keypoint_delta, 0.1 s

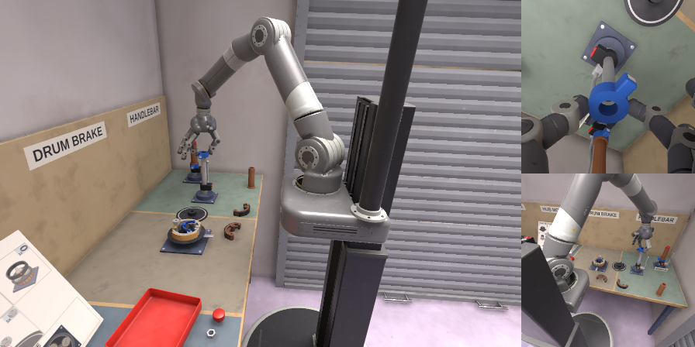R -248 393 1215, -7 99 12, -90 -1 -44, 40, tips 0 -33 176, 30 95 176, 0 31 178, -30 99 175. Base. Camera 636, 1 38 93, 100 -4 0

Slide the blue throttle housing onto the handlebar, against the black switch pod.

R500506499486500494513500507t500509498i500500500m500485496r500500500 B500500500
